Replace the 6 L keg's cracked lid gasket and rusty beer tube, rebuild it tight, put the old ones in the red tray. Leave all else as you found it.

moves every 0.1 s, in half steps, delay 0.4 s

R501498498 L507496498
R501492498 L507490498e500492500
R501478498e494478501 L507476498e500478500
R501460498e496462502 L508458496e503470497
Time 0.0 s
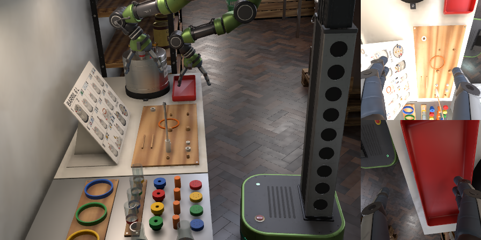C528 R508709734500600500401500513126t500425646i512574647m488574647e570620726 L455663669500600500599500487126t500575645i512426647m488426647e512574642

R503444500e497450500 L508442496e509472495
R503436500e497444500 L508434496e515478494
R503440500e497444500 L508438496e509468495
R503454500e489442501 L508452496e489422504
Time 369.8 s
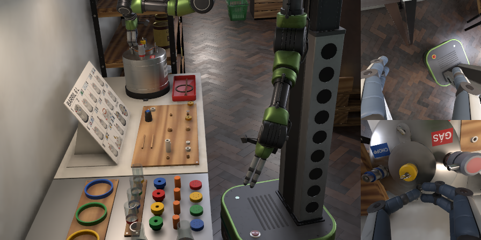C528 R438659741500600505491505401001t500490629i512510631m488506630e522602708 L556717555474594522535488593126t500575645i512426647m488426647e589614590

hold
hold
hold
hold
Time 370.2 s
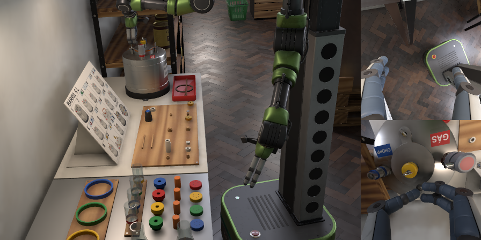C528 R438656741500600505491505401001t500490629i512510631m488506630e522602708 L556717555474594522535488593126t500575645i512426647m488426647e589614590

R496498502
R488498506
R476498511
R469498516
R474502513
R485502509
hold
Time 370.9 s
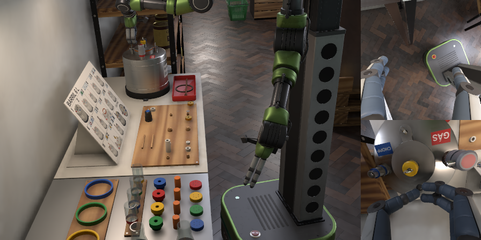C528 R437656742500600505491505401001t500490629i512510631m488506630e520601708 L556717555474594522535488593126t500575645i512426647m488426647e589614590

hold
hold
hold
hold
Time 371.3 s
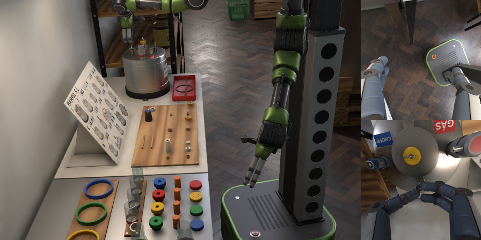C528 R433657744501600505491505401001t500490629i512510631m488506630e516598709 L556717555474594522535488593126t500575645i512426647m488426647e589614590

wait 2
R500502500
hold
R500504500
hold
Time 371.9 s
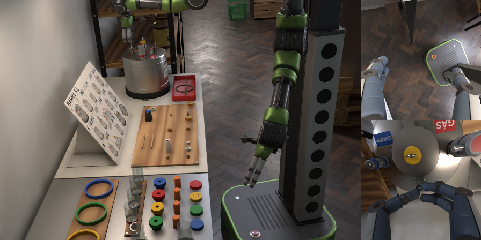C528 R433657744501600505491505401001t500490629i512510631m488506630e516598709 L556717555474594522535488593126t500575645i512426647m488426647e589614590

R503504500
hold
R503504500
hold
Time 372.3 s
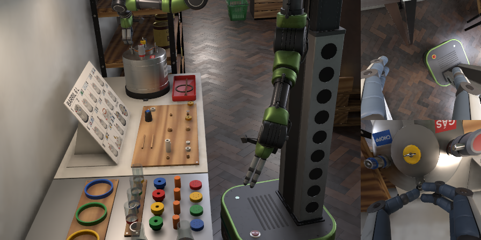C528 R433658744501600505491505401001t500490629i512510631m488506630e516598709 L556717555474594522535488593126t500575645i512426647m488426647e589614590

hold
hold
hold
hold
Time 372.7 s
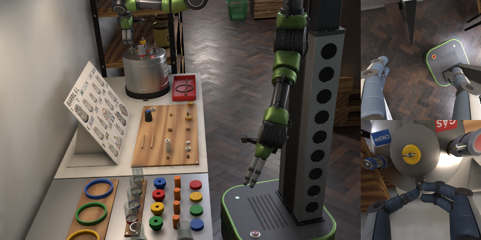C528 R433658744500600505491505401001t500490629i512510631m488506630e516598709 L556717555474594522535488593126t500575645i512426647m488426647e589614590

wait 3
R503500500
R503502500
hold
R503504500
hold
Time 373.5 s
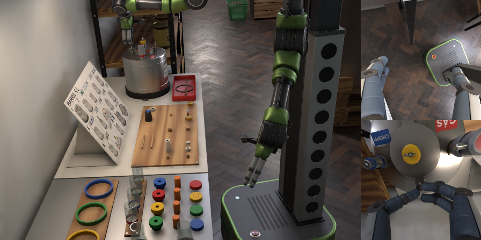C528 R433658744500600505491505401001t500490629i512510631m488506630e516598709 L556717555474594522535488593126t500575645i512426647m488426647e589614590

hold
hold
hold
hold
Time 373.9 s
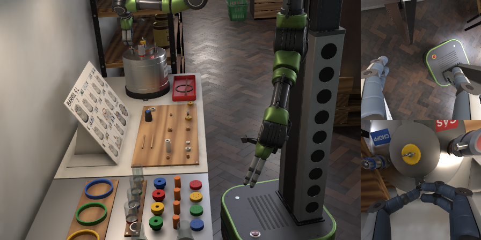C528 R433659744500600505491505401000t500490629i512510630m488506630e516598709 L556717555474594522535488593126t500575645i512426647m488426647e589614590

R504498501
R503498503
hold
R504500501
R504502501
hold
